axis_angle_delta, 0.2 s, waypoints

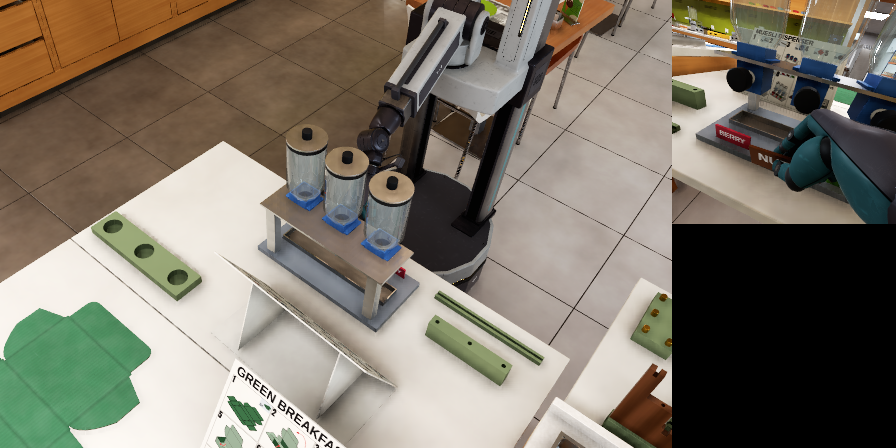R 666 181 852, 14 47 -87, 99 1 17, 0, tips 15 39 122, 23 54 121, 5 54 123, -8 28 64, -17 31 56. Base. Camera 1637 780 2067, -55 -40 -73, -64 77 6

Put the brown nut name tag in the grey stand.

position: 2.2 -2.2 -0.5; rotation: -0.85 -0.52 -0.09 0.7; gripper: 0.0; thumb: 0.2 1.5 -0.6; index: -0.1 -0.6 -0.2; middle: 0.0 -0.7 -0.4; ring: 0.0 0.0 0.0; little: 0.1 0.0 0.1
base: 0.0 0.0 0.0
